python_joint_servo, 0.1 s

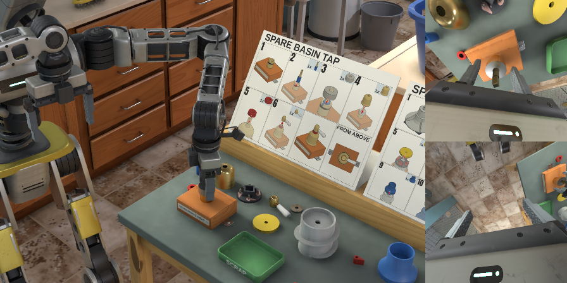R joints 121 16 -85 98 -59 98 -95, 341 -6 341, 0 0 -100, 0 100 0, 110. L joints 88 68 -99 110 86 -80 -71, 401 316 79, -1 0 -100, 92 -39 0, 65. Torso joints 394. Base. Camera 1459 -408 1052, -69 48 -55, 57 82 0
right.servo_j([2.107, 0.287, -1.489, 1.708, -1.024, 1.715, -1.658])
right.gripper.move(0.110)
left.servo_j([1.531, 1.192, -1.726, 1.918, 1.496, -1.399, -1.237])
left.gripper.move(0.065)
torso.move(0.394)
base.move(0.000, 0.000, 0.000)

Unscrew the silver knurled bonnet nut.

left.servo_j([1.530, 1.199, -1.725, 1.923, 1.494, -1.390, -1.238])
left.gripper.move(0.025)
